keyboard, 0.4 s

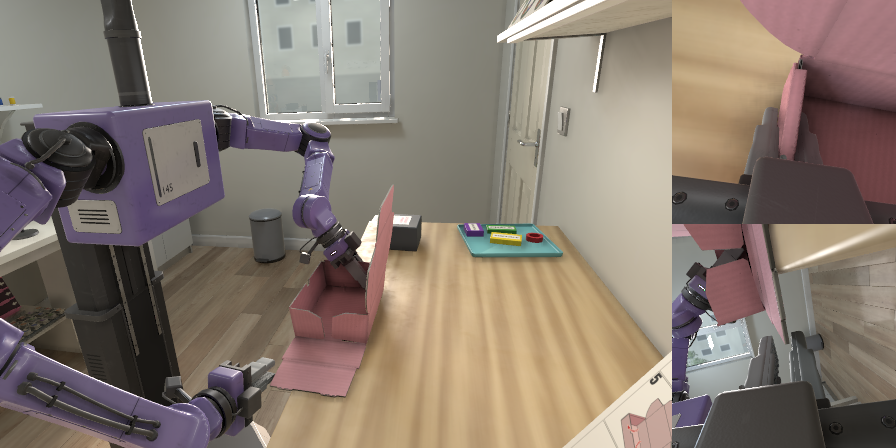R -151 484 610, 39 21 90, -4 98 -21, 15. L 51 457 895, 59 80 -15, -25 0 -97, 13. Base. Camera 1305, -2 33 94, 100 5 0

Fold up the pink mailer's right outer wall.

R> d3 f32 w1 i3 e1 l1 L> x9
